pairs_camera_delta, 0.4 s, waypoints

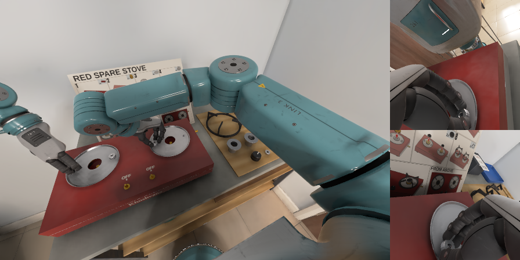R -144 40 461, 1 70 71, 59 -58 56, 10, tips 15 32 124, 24 57 125, 6 58 125. L -373 110 391, 1 69 72, -89 -32 33, 11, tips 17 -33 124, 24 -59 125, 7 -59 125. Base. Head -23 46. Camera 1276, 0 -70 -72

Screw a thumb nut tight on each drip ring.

R: position x=+1 y=-1 z=+0 rotation rx=+0.0 ry=-1.8 rz=+1.7 grip=-10 thumb thumb_x=+0 thumb_y=+2 thumb_z=+0 index index_x=+0 index_y=-1 index_z=+0 middle middle_x=+0 middle_y=-1 middle_z=+0 | L: position x=+1 y=-1 z=-1 rotation rx=-2.0 ry=-1.5 rz=+2.2 grip=-11 thumb thumb_x=+0 thumb_y=-2 thumb_z=+0 index index_x=+0 index_y=+1 index_z=+0 middle middle_x=+0 middle_y=+1 middle_z=+0 | base forward=+0 left=+0 turn_left=+0.0 | head pan=+0.1 tilt=+0.0
